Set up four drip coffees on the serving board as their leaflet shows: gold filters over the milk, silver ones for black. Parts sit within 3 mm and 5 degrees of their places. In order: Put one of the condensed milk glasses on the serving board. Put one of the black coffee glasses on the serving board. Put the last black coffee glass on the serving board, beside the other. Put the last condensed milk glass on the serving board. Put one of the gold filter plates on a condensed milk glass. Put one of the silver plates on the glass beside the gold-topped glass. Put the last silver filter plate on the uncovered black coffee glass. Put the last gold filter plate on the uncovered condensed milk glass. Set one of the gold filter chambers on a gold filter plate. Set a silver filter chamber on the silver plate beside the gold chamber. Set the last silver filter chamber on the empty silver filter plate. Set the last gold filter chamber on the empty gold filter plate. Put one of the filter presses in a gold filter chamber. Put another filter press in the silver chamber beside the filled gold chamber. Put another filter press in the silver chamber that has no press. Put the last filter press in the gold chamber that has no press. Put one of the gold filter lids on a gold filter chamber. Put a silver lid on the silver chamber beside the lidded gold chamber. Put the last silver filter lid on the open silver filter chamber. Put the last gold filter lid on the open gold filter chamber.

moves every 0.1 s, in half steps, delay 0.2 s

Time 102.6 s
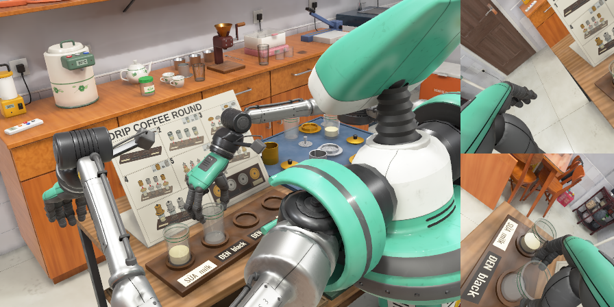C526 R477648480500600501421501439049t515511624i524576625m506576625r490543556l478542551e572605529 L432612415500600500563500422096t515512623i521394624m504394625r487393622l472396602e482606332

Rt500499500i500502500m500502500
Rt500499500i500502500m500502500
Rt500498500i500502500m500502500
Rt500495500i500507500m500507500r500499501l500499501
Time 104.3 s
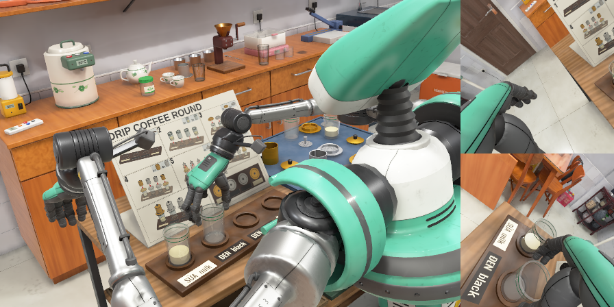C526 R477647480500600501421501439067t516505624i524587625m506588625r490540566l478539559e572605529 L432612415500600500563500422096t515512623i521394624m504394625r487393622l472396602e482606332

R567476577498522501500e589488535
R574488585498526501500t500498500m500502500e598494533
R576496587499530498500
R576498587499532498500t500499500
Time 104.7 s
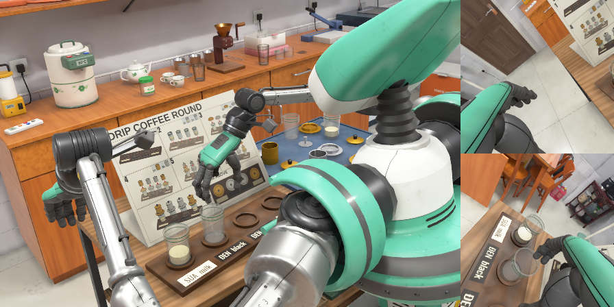C526 R486638490500600501415500447070t515504624i524590625m506590625r490540566l478539559e584600534 L432612415500600500563500422096t515512623i521394624m504394625r487393622l472396602e482606332

R574498587499534498500
R573500590499536498500
R567500589499538498500e590494495
R562500588502538499500
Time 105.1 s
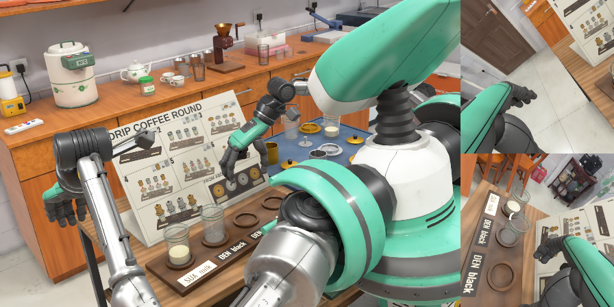C526 R502638508500600500405500467072t515503624i524590625m506590625r490540566l478539559e606601538 L432612415500600500563500422096t515512623i521394624m504394625r487393622l472396602e482606333

R558498588502538499500
R556500588499538498500
R550500590499538498500
R546500591500538500500
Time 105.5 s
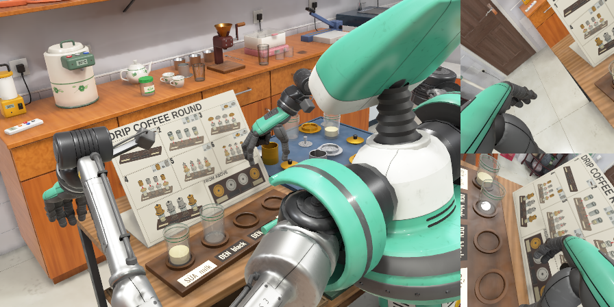C526 R516638527500600500400500495072t515503624i524590625m506590625r490540566l478539559e624600536 L432612415500600500563500422096t515512623i521394624m504394625r487393622l472396602e482606332

R542498590502538499500
R541498592502538499500e530496489
R537500594502538499500e519494493
R533500597500538500500e511494495
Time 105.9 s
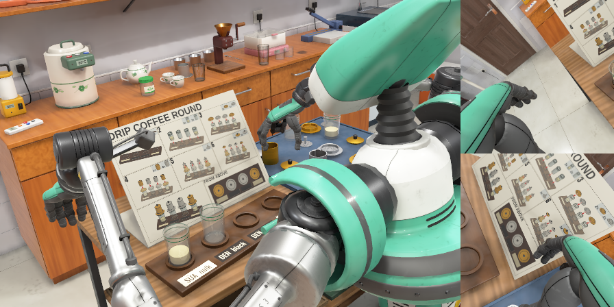C526 R526638546500600500403500523072t515503624i524590625m506590625r490540566l478539559e633601533 L432612415500600500563500422096t515512623i521394624m504394625r487393622l472396602e482606332

R530498600500538500500e500500500
R529498602502538499500e494498502
R523502606502538499500 Le497504503
R520498609502538499500
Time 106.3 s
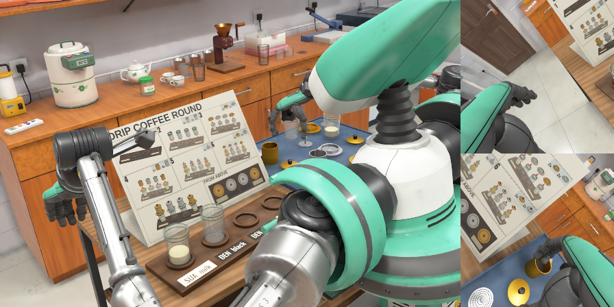C526 R533637566500600500412500548072t515503624i524590625m506590625r490540566l478539559e636600532 L432611415500600500563500422096t515512623i521394624m504394625r487393622l472396602e482606332

R516504610500536500500
R511496613502534499500
R507500614502532499500e444490514
R505500613502530499500
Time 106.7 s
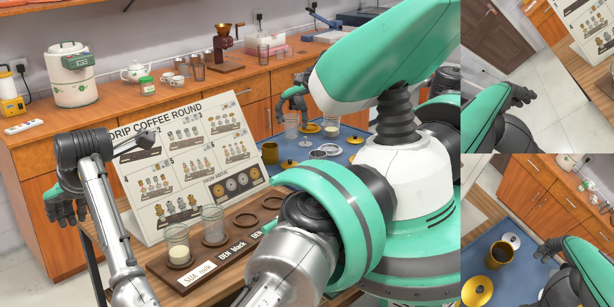C526 R538638589500600499429501570072t515503624i524590625m506590625r490540566l478539559e631601534 L432612415500600500563500422096t515512623i521394624m504394625r487393622l472396602e482606333

R505498607504526499500
R504502595504522499500
R501502577502516501500
R500504558502510501500
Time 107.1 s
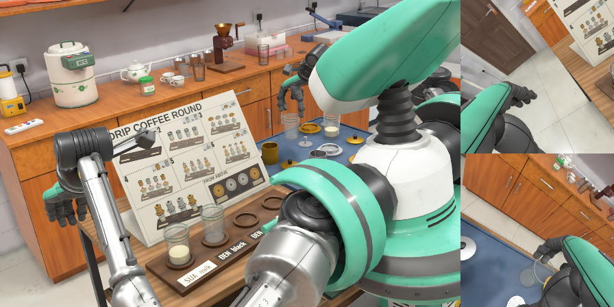C526 R539638612501600499446501584072t515503624i524590625m506590625r490540566l478539559e617599537 L432612415500600500563500422096t515512623i521394624m504394625r487393622l472396602e482606333

R500502531
R499500511
R498498501502500499500
R498500499
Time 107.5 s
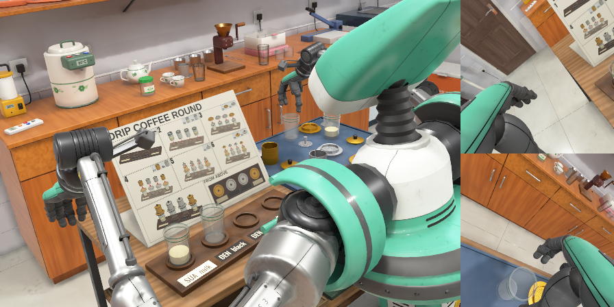C526 R540639624500600499453501588072t515503624i524590625m506590625r490540566l478539559e605599537 L432612415500600500563500422096t515512623i521394624m504394625r487393622l472396602e482606333

hold
hold
hold
R502514501
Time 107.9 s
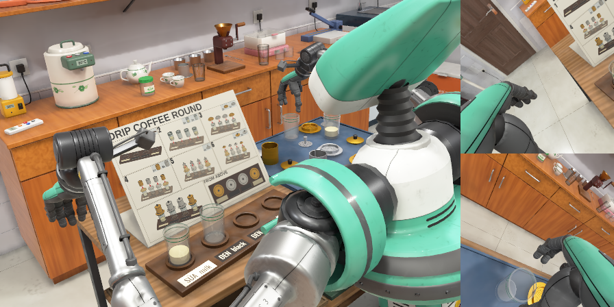C526 R540639625500600500453500588072t515503624i524590625m506590625r490540566l478539559e605599537 L432612415500600500563500422096t515512623i521394624m504394625r487393622l472396602e482606333

R502530501
R502540501
R500538500t500503500i500497500m500497500
R500534500i499499500m500499500
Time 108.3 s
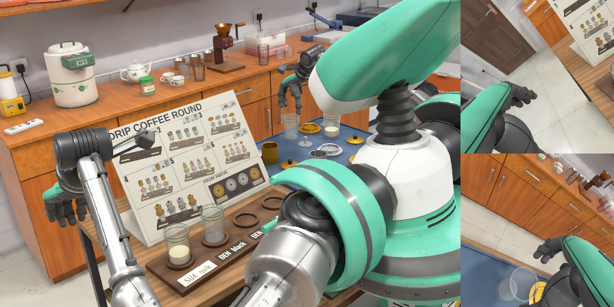C526 R540642625500600500453500588072t515503624i524590625m506590625r490540566l478539559e605601538 L432612415500600500563500422096t515512623i521394624m504394625r487393622l472396602e482606333

R500528500t500509500i499496500m500496499r500500498l501501499
R500520500t500501500i500499500m500499500r499500500l501500500
R500514500t500507500i500495500m500496500r500500499
R500506500t500499500i500499500m500499500r500500501l500500501
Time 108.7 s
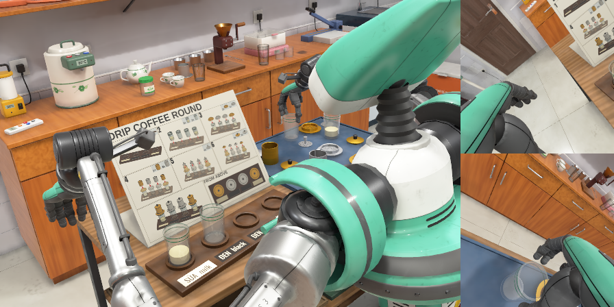C526 R540649625500600500453500588066t515507624i523588625m506588625r490540566l479539559e605604538 L432612415500600500563500422096t515512623i521394624m504394625r487393622l472396602e482606333

R500502500
Rt500502500i500497500m500497500
Rt500505500i500495500m500495500
hold
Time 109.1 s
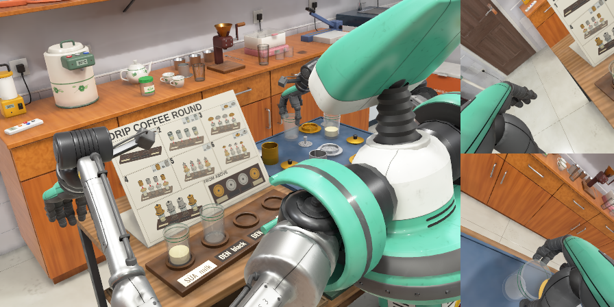C526 R540651625500600500453500588061t515509624i523585625m506586625r490540566l479539560e605605538 L432612415500600500563500422096t515512623i521394624m504394625r487393622l472396602e482606333

Rt500499500i500495500m500495500
Ri500495500m500495500
Ri500495500m500495500
Ri500501500m500499500
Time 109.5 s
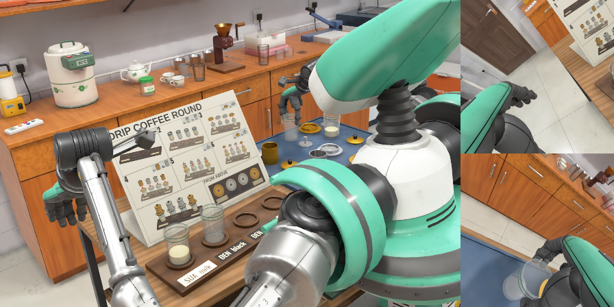C526 R540651625500600500453500588053t515512624i523580625m506580625r490540566l479539560e605605538 L432612415500600500563500422096t515512623i521394624m504394625r487393622l472396602e482606333

Rt500508500i500498500m500499500r500500499l500500499
Rt501516499i500494499m500496499r500500497l500500497
Rt501520498i499490499m500491498l501500497
Rr500500497
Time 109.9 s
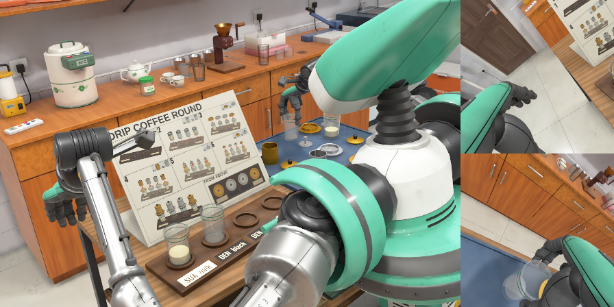C526 R540651625500600500453500588052t515511625i524578626m506578625r490540566l479539559e605605538 L432612415500600500563500422096t515512623i521394624m504394625r487393622l472396602e482606333

Rt501519497i499488498m500489497r500500497l501501498
Ri499489498l501500498
Rr500500497l500500498
Rm499490498l500500498
R499494498r500501497l500500498
R499474498500498500500
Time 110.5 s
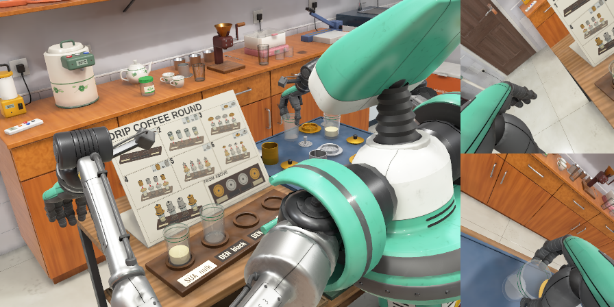C526 R540651625500600500453500588049t515512624i524577625m507577625r490540561l479540555e605605538 L432612415500600500563500422096t515512623i521394624m504394625r487393622l472396602e482606333

R500448494500496500500t502520497m500491498r500501498l500501498e506474500
R500426477500490500500
R498420457500484500500
R498428432500478500500t501520497r499501499l500501499
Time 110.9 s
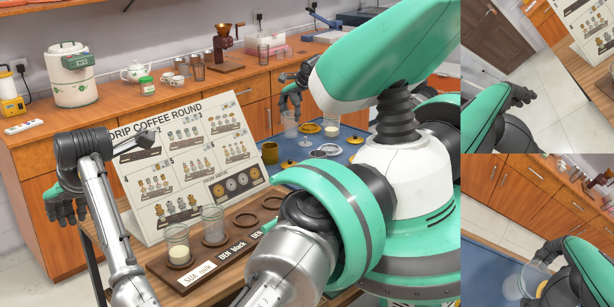C526 R540646625500600500452500588049t515512624i524577625m506576625r490541558l479540552e606602538 L432612415500600500563500422096t515512623i521394624m504394625r487393622l472396602e482606333

R497446409500474500500
R495468395500470500500
R494482390498468501500r500501499
R491494388498464499500e556498486
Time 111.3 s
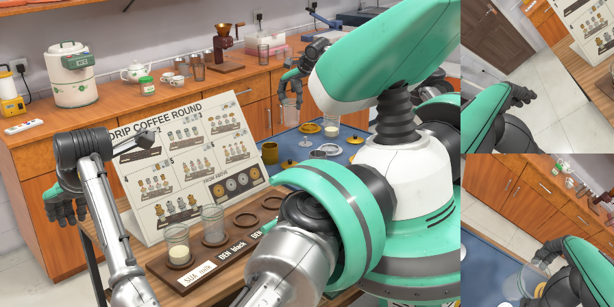C526 R539632612500600501440499580049t515512624i524577625m506576625r490542556l478541551e618598537 L432612415500600500563500422096t515512623i521394624m504394625r487393622l472396602e482606333

R491498388498462499500
R488498389498462501500
R486500392498462501500
R483500395498462499500
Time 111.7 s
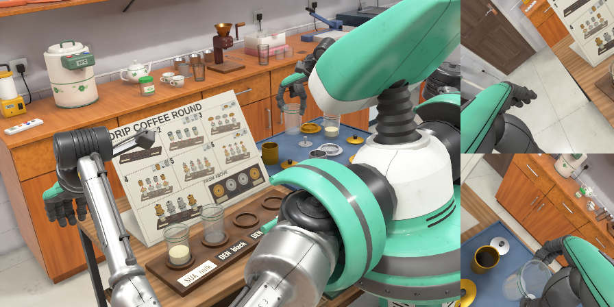C526 R538630589500600502422499562049t515512624i524577625m506576625r490543556l478542551e630598534 L432611415500600500563500422096t515512623i521394624m504394625r487393622l472396602e482606333

R481500397498462499500
R478500398498462499500
R474500399498462501500
R470498400498462501500
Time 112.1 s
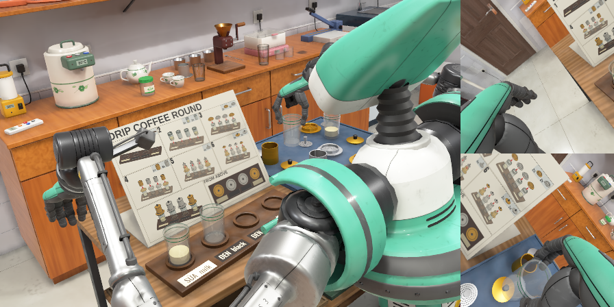C526 R534630567500600501408500539049t515512624i524577625m506576625r490543556l478542551e636599532 L432612415500600500563500422096t515512623i521394624m504394625r487393622l472396602e482606333

R466500402498462501500e485496506
R460500403498462501500t500520497e474492510
R456498402500462500500
R452498403500464500500
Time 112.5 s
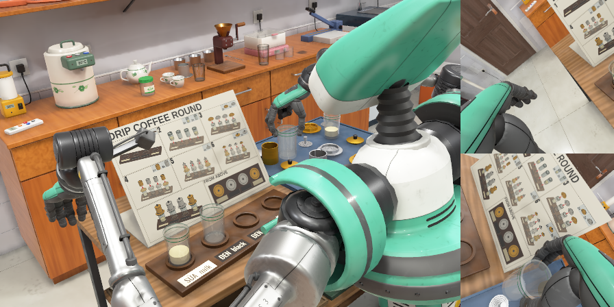C526 R528630546500600501401500513049t515512624i524577625m506576625r490543556l478542551e634600532 L432612415500600500563500422096t515512623i521394624m504394625r487393622l472396602e482606333

R448500403498464501500
R442500406498466501500
R437498410500466500500e420492512
R434502413500468500500e415488507
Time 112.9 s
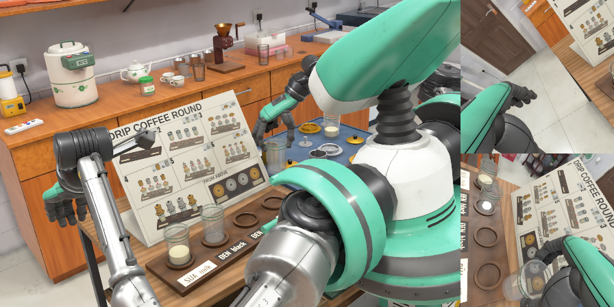C526 R518630526500600501401500486049t515512624i524577625m506577625r490543556l478542551e624599535 L432612415500600500563500422096t515512623i521394624m504394625r487393622l472396602e482606333

R434510415500472500500
R442528425498478501500
R452540439498480501500
R471546463501486502500
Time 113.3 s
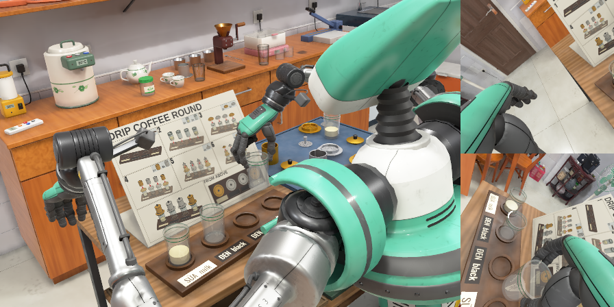C526 R504631507500600501407501464049t515512624i524577625m506577625r490543556l478542551e607598537 L432612415500600500563500422096t515512623i521394624m504394625r487393622l472396602e482606333

R486546481501490502500
R496528493
hold
hold
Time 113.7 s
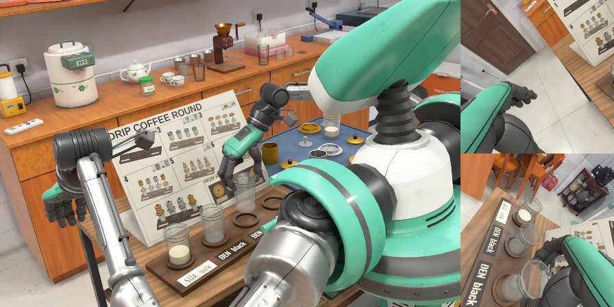C526 R497640498500600501412500453049t515512624i524577625m506577625r490543556l478542551e597602537 L431612415500600500563500422096t515512623i521394624m504394625r487393622l472396602e482606333

hold
R500508500
R502516499
R502522499
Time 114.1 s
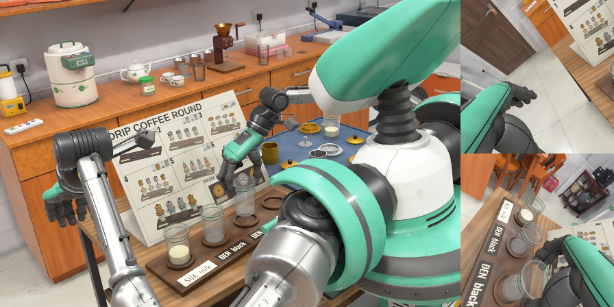C526 R497642498499600501412500453049t515512624i524577625m506577625r490543556l478542551e597603537 L432612415500600500563500422096t515512623i521394624m504394625r487393622l472396602e482606333

R502522501
R500520500e500502500
R500516500
R500510500
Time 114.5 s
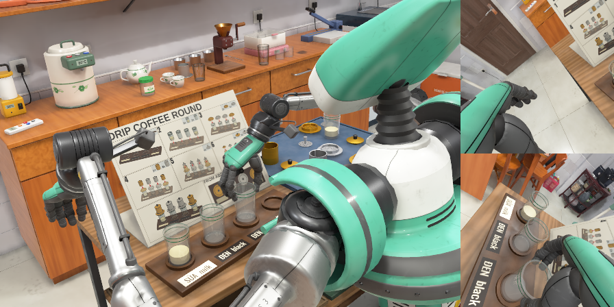C526 R497646498500600501412500453049t515512624i524577625m506577625r490543556l478542551e598605537 L432612415500600500563500422096t515512623i521394624m504394625r487393622l472396602e482606333

R502508499t500515498i499492499m500493498
Rt500505500i500497500m500498500
Rt500499500i500501500m500501500
R500500500t500499500i500501500m500501500
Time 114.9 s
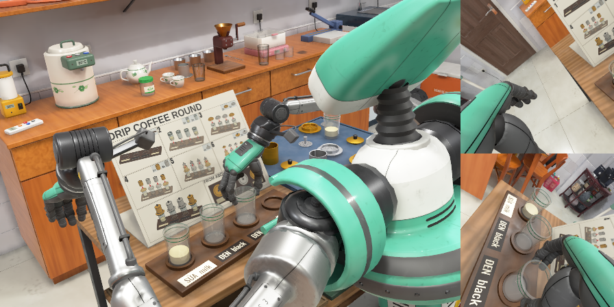C526 R497649498499600501412500453050t514512624i523577625m506577625r490543556l478542551e598605537 L432612415500600500563500422096t515512623i521394624m504394625r487393622l472396602e482606333

Rt500499500i500502500m500502500
Rt500498500i500502500m500502500
Rt500495500i500507500m500507500r500499501l500499501
Rt500494500i500509500m500509500r500497503
Rt501497500r500498506l501498505
Rl501499504
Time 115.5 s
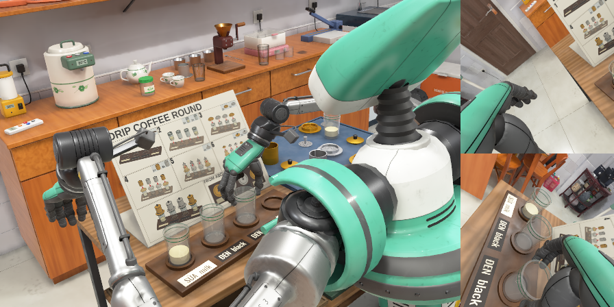C526 R497649498499600501412500453058t514508625i524581626m506581625r490542556l478541551e598605537 L432612415500600500563500422096t515512623i521394624m504394625r487393622l472396602e482606333

Rr500500503
Rr500500502l500500502
Rr500500502
Rr500500502l500500502
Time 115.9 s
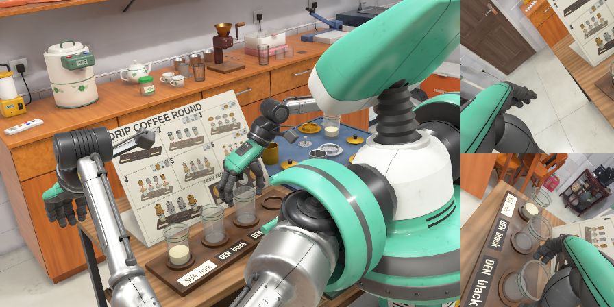C526 R497649498499600501412500453068t515505624i524588625m506588625r490540563l478539556e598605537 L432612415500600500563500422096t515512623i521394624m504394625r487393622l472396602e482606333

Rr500500502
R500494500r500500502l501500502
R500474500r500500502
R503454503
R522448525500504500500l500500501
R541454551500510500500t500498500i500502500m500503500
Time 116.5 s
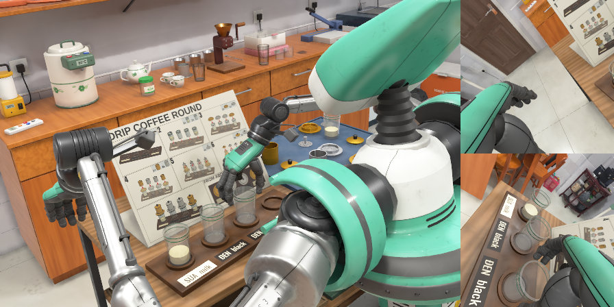C526 R497647498499600501412500453068t515505624i524588625m506588625r490540566l479539559e598605537 L432612415500600500563500422096t515512623i521394624m504394625r487393622l472396602e482606333

R559472571500514500500e576486504
R566486581500518500500i500502500
R568494585499520498500
R566498587499520498500
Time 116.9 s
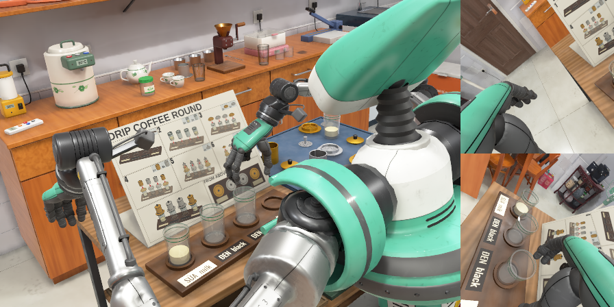C526 R504638507499600501409500458071t515504625i524590626m506590625r490540566l479539560e607601538 L432612415500600500563500422096t515512623i521394624m504394625r487393622l472396602e482606333

R564500588499522498500
R564500588500524500500
R562500588500524500500
R560500589499524498500e555496480
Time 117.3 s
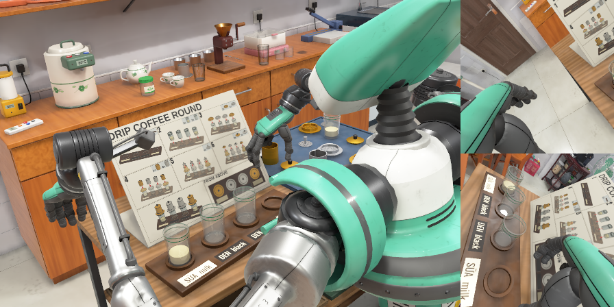C526 R518637525499600501404500473072t515503624i524590626m506591625r490540566l479539560e625602536 L432612415500600500563500422096t515512623i521394624m504394625r487393622l472396602e482606333

R559498591499526498500e548492480
R559498591502528499500
R557502592502528499500
R555500593500528500500
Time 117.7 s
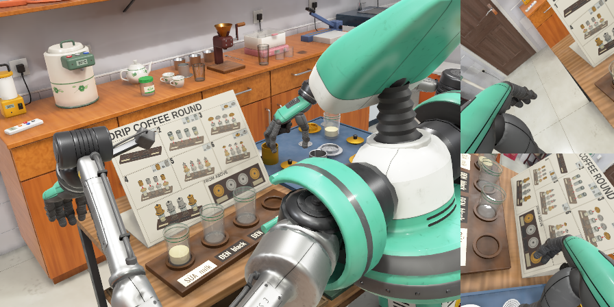C526 R531637544500600500400500491072t515503624i524591626m506591625r490540566l479539560e637602531 L432611415500600500563500422096t515512623i521394624m504394625r487393622l472396602e483606332

R556500594500528500500
R554500595502528499500
R552498596502526499500
R552498596499526498500
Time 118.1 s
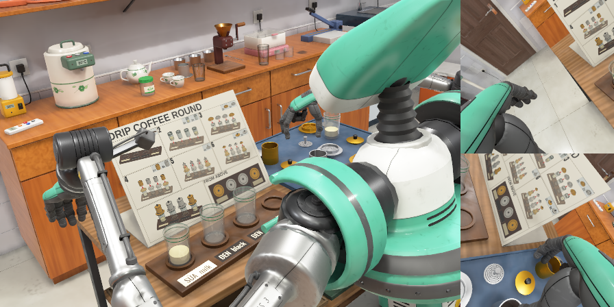C526 R543638563500600500401499511072t515503624i524591626m506591625r490540566l479539560e643602528 L432612415500600500563500422096t515512623i521394624m504394625r487393622l472396602e483606332

R552500596499526498500
R552500596502526499500
R550500596502524499500
R548498597502522499500e479492512
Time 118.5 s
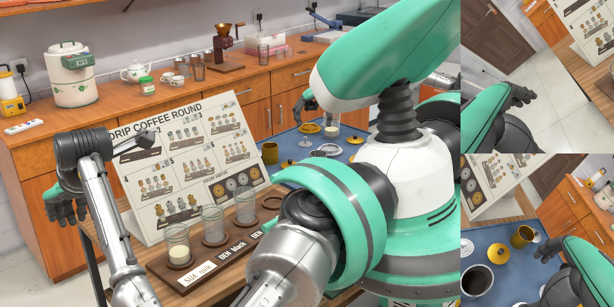C526 R554637584500600500405500530072t515503624i524591626m506591625r490540566l479539560e644603528 L432612415500600500563500422096t515512623i521394624m504394625r487393622l472396602e483606332

R548498597502520499500
R548498597502520499500
R544500589502518499500
R539502580502514499500
